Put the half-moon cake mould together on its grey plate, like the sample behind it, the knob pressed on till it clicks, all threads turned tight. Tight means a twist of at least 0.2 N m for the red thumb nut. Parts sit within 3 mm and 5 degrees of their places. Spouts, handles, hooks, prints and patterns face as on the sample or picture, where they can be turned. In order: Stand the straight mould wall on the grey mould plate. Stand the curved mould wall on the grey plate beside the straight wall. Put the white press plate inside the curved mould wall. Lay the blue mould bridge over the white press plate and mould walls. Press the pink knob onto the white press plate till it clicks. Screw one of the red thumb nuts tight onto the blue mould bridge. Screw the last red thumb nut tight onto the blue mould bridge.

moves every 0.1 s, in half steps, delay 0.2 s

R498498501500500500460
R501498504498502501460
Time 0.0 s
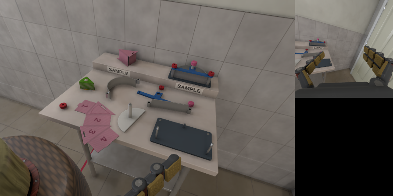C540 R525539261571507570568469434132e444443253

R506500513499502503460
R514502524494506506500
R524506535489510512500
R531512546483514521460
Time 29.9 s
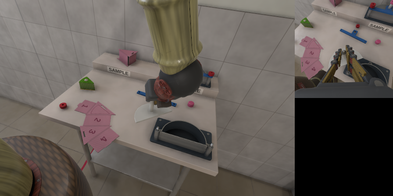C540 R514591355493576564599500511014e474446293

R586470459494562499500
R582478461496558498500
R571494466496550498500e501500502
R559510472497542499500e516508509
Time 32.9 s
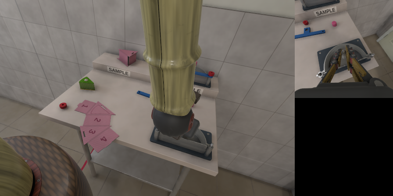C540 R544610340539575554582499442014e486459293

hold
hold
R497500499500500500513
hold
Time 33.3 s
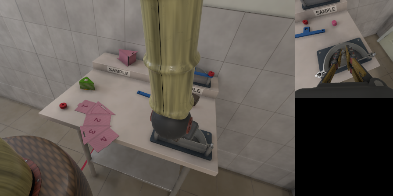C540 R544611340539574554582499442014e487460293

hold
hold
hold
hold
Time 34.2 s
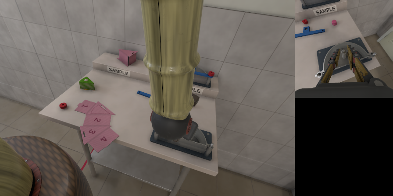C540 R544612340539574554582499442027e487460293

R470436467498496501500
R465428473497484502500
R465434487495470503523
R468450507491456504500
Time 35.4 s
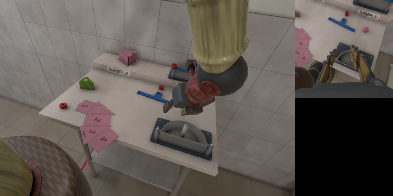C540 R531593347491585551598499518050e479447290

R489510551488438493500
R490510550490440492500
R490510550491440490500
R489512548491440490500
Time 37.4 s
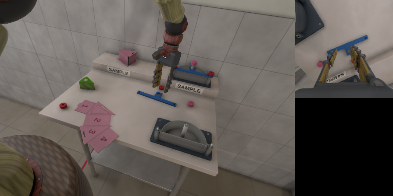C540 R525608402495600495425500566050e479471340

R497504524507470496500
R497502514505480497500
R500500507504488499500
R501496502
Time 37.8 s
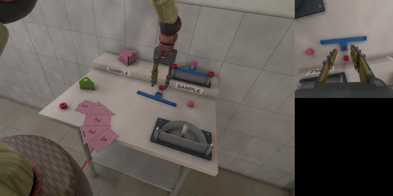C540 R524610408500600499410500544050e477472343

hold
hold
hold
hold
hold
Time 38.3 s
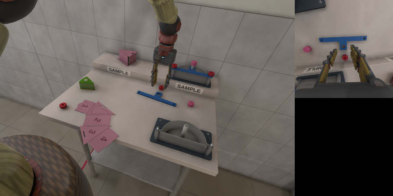C540 R524610409500600500409499541050e477472343

hold
R501496494
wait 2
R501498497
hold
R501502497
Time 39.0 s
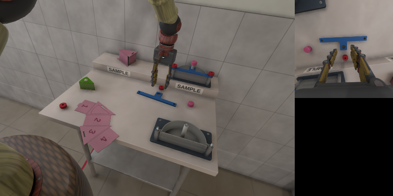C540 R524610409500600500409499541050e477472343

R501512497
R502526496499500498500
R503540498
R503544498
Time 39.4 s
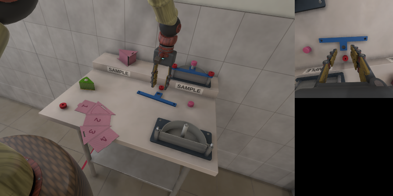C540 R525613409500600500409500541050e478474344

R502542496
R501530497502500499460
R499520496502500499460
R499512496500500500460
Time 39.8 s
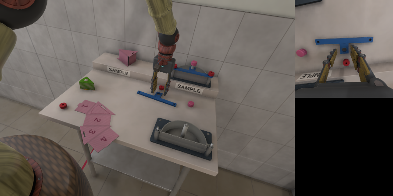C540 R525621409500600499409500541050e480478347

R501504497500500500500
hold
R499494498500500500460
R498496497500500500460
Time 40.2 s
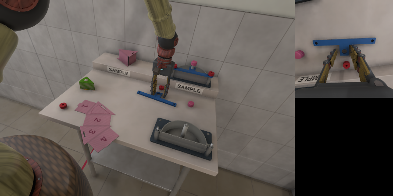C540 R525624409501600500409501541043e481480348

R501496497500500500465
hold
hold
hold
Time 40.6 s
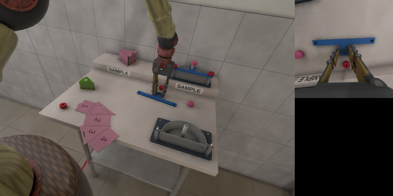C540 R525624409500600499409501541033e481480348

hold
R499482498
R499466496
R502440489
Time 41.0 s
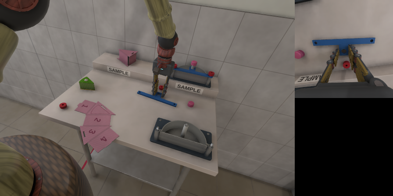C540 R525623409500600499409501541033e481480347

R506428474500498500500
R515426447
R522440418500496500500
R527452400501496502500
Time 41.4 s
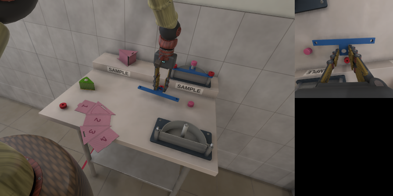C540 R526612406501600500408501540033e479473343

R529460393498496501500
R530464391498494501500
R529466393
R529466393498496501500
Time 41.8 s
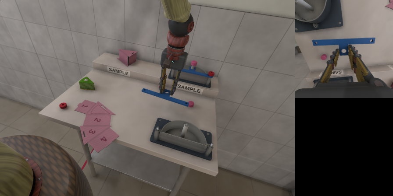C540 R531603385501600501407500537033e478462329

R528466392497494499500
R528464392497494499500
R528466394499494498500
R524476404
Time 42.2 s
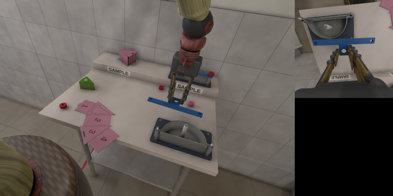C540 R537596363500600501406500534033e478455316

R520488419497496499500
R516504438
R511516456498498501500
R505524475
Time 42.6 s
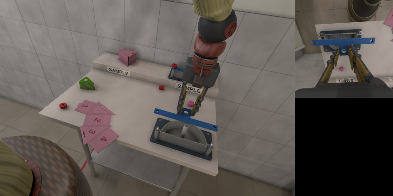C540 R542592344500600501405500531033e477450304

R500522490
R496512498
R496502501
hold
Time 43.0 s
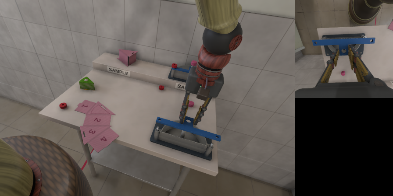C540 R544597340500600501405499530033e480451303

hold
hold
Re507496507
hold
hold
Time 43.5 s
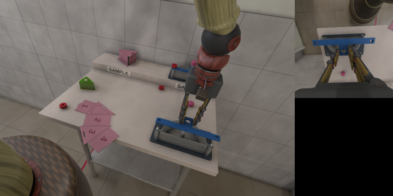C540 R544597340500600501405500530033e481452303

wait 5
R496498501
hold
hold
hold
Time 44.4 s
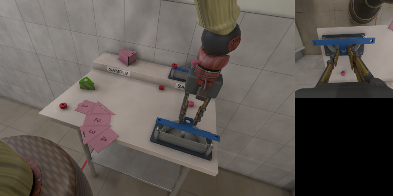C540 R544597340500600501405500530033e481452304

R497504499499498498500
R496512498
R496518498499500498500
R497518499
R497516499
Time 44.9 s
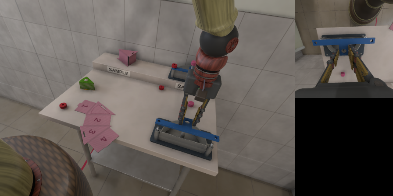C540 R543599340500600500404500529033e481452304

R499514498
R499512498
R497512499
R497512499
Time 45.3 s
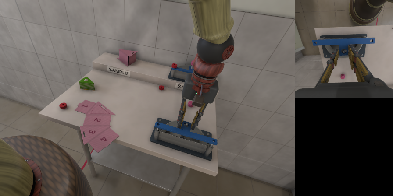C540 R543603340501600500405501530033e484454306

R497512499
R497510499
R497508499
hold
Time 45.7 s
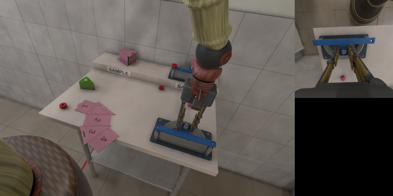C540 R543607340501600500405501530033e485456307

hold
hold
hold
hold
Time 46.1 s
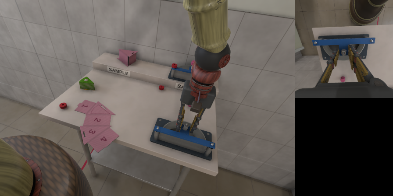C540 R543608340501600500405501530033e486456307

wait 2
R497500499
R497502499
R499502498
R499500498
R497500499
hold
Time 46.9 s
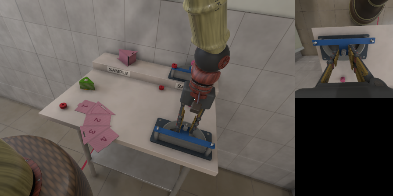C540 R544609340501600500405501530033e487457307

hold
hold
R497496499499500498512
hold
hold
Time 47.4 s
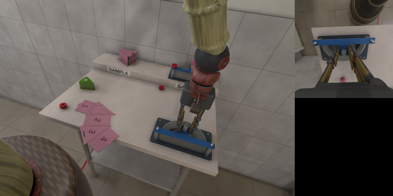C540 R544609340501600500405501530033e487457308

hold
hold
hold
hold
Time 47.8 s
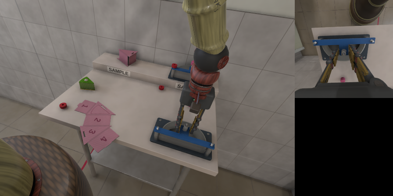C540 R543609340501600499405501530039e487457308

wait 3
R499484498
R498470501
R502454511502498499500
R505450525
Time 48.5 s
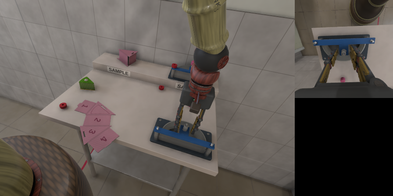C540 R544609340501600499405501530045e486457307

R520470554500494500500
R530500581499490503500
R537518598499488503500
R538520600501488502500
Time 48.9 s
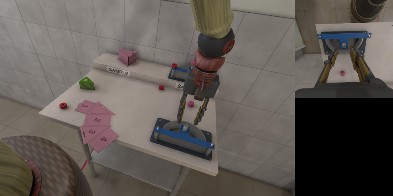C540 R546600345502600500404502528045e483455308

R533516596502488499500
R532516594503488498500
R535516595503488498500
R534516593503488501500
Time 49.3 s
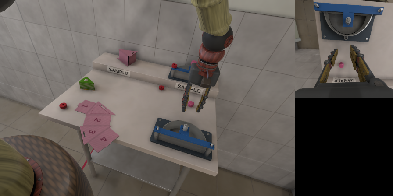C540 R554605366500600499402500519045e491465320

R532514582503490501500
R524510568502492499500
R516506545502494499500
R508502526502496499500
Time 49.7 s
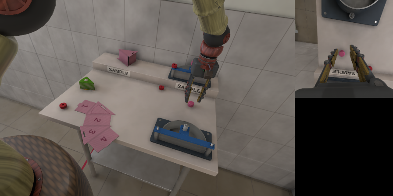C540 R562609386499600500401499511045e496477331

R502498511
hold
hold
hold
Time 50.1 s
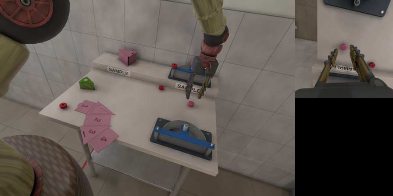C540 R564610393499600500400499508045e498482334

R499506498
R500516500
R502532499
R502540499
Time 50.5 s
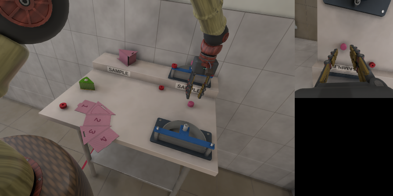C540 R564612393500600500400500508045e498483335

R501540497
R499530498501500497460
R496522498501500497460
R497514499500500500460
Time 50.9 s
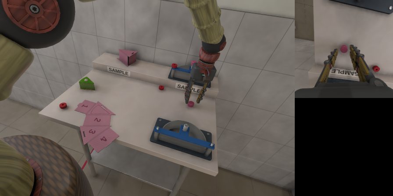C540 R565620393500600500400500508045e501488337

R497504499500500500500
R499498498500500500460
R497496499500500500464
hold
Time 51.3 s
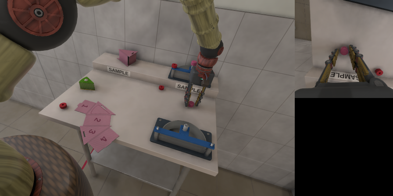C540 R565623393500600500400500508032e501489337

hold
R499496498
hold
hold
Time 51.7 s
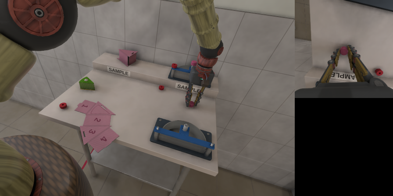C540 R565623393500600500400500508028e501489337

hold
R497484499
R495470496
R490450482
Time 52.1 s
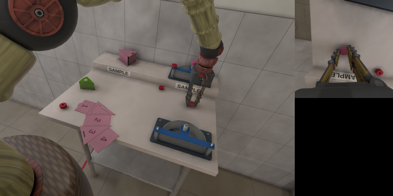C540 R565623393500600500400500508027e501489337

R483440461
R475438437500498500500
R467444419
R463450409
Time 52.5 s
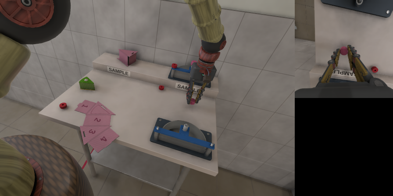C540 R564615389500600500400500508027e498482333

R463450409498498501500
R461450410
R461450410498498501500
R463452409
